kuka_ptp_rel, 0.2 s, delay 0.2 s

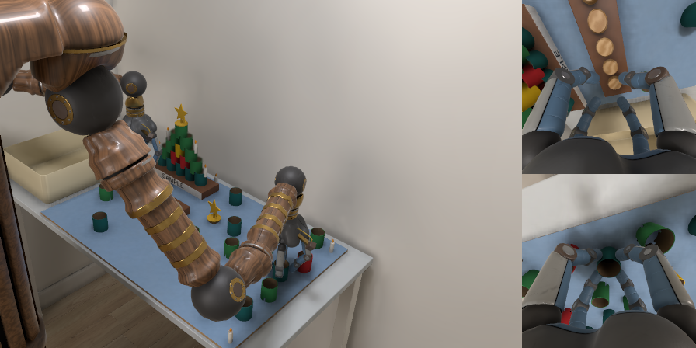R joints 76 34 -89 102 35 -100 -100, 582 -357 54, 0 0 -100, -50 87 0, 41, tips 0 -31 178, 30 0 178, 0 30 178, -30 0 178. L joints 64 59 -100 111 57 -92 79, 584 273 139, 0 0 -100, -87 -49 0, 55, tips 0 38 179, 37 0 178, 0 -37 178, -37 0 178. Torso joints 449. Base. Camera -380 -985 1021, 69 52 -50, 63 -77 7

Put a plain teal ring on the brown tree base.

R: PTP_REL {A1 -2.18, A2 0.10, A3 2.39, A4 3.45, A5 0.74, A6 -4.20, A7 4.86}
R: GRIP(25.9)
L: PTP_REL {A1 0.18, A2 0.46, A3 0.62, A4 -3.69, A5 0.64, A6 1.52, A7 -3.66}
L: GRIP(55.7)
